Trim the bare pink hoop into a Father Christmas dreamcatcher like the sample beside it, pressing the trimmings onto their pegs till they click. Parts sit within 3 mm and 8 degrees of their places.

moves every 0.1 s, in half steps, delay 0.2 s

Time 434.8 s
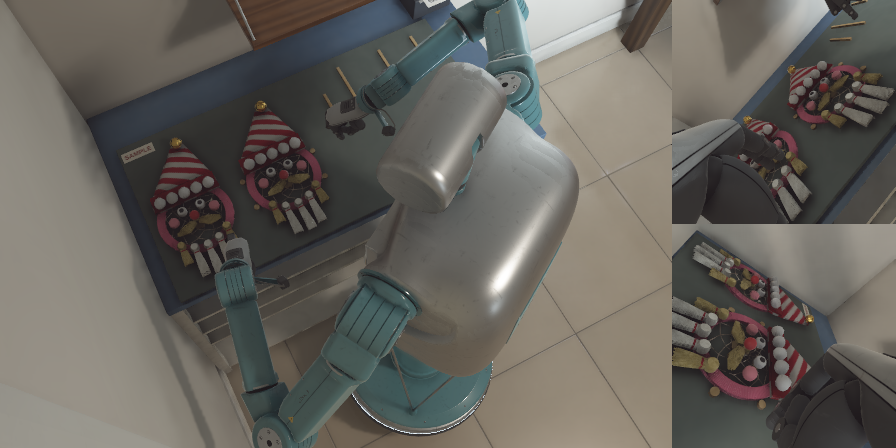C567 R495860461499600500400499506000t521544580i518548624m506543574e578787495 L442848373500600500529500404096t515512623i521394624m504394625e468821284

hold
hold
Rt500500502i499503501
Rt499498518i498518504m500501511
Rt497481538i500536504m499511532
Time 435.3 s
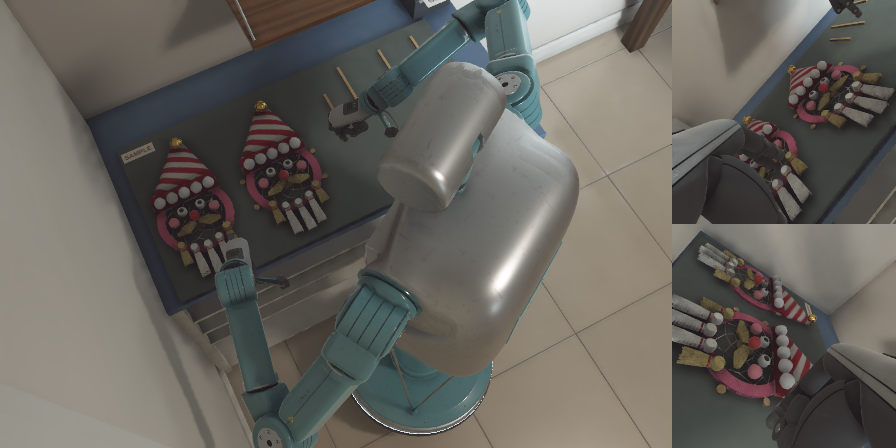C567 R496860461500600500400500506000t521544580i518548625m506543574e579786495 L442848373500600500529500404096t515512623i521394624m504394625e468821284

Rt495458540i502545500m498539546
Rt496448524i504540496m499559537
Rt498463506i504526495m500544517
Rt499481498m500525502
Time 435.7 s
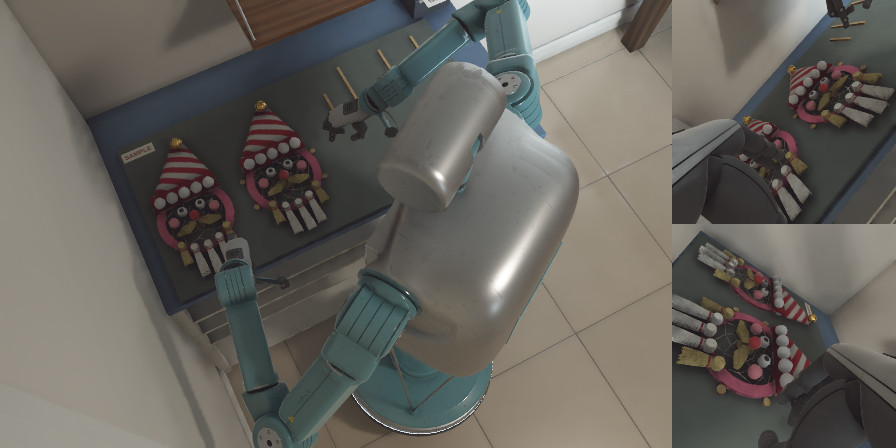C567 R496860461500600500400500506044t517517623i518586629m504566617e579786495 L442848373500600500529500404096t515512623i521394624m504394625e468821284

Rm500511499
hold
hold
hold
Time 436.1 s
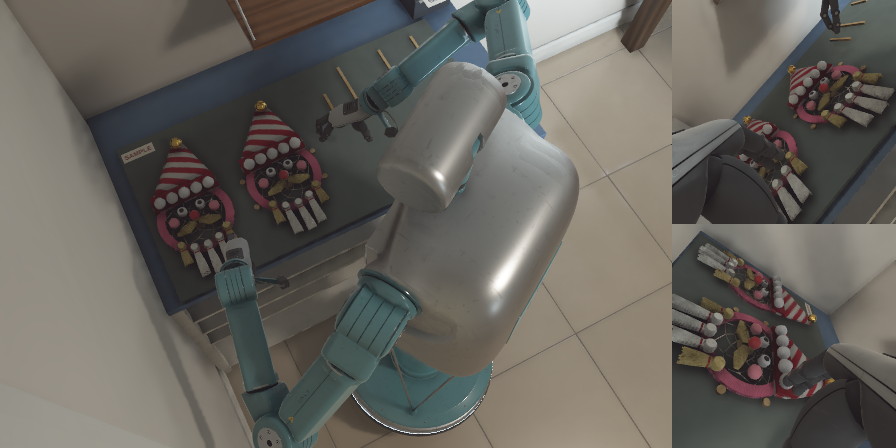C567 R496860461500600500400500506096t515489623i521603625m504603625e579786495 L442848373500600500529500404096t515512623i521394624m504394625e468821284

hold
hold
hold
hold
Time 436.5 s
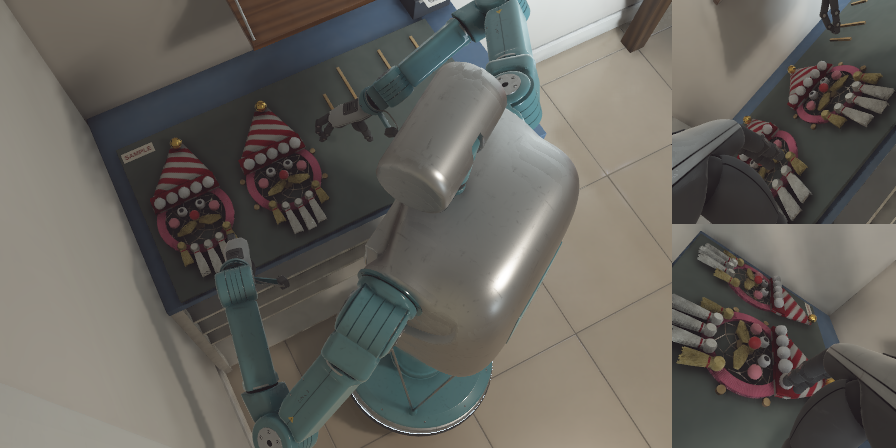C567 R496860461500600500400500506096t515488623i521603625m504606625e579786495 L442848373500600500529500404096t515512623i521394624m504394625e468821284

hold
hold
hold
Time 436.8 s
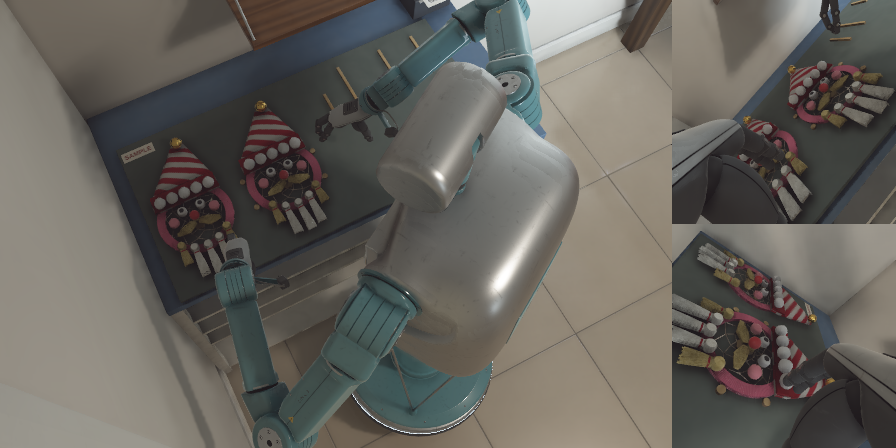C567 R496860461500600500400500506096t515488623i521603625m504606625e579786495 L442848373500600500529500404096t515512623i521394624m504394625e468821284

hold
hold
hold
hold
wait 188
done
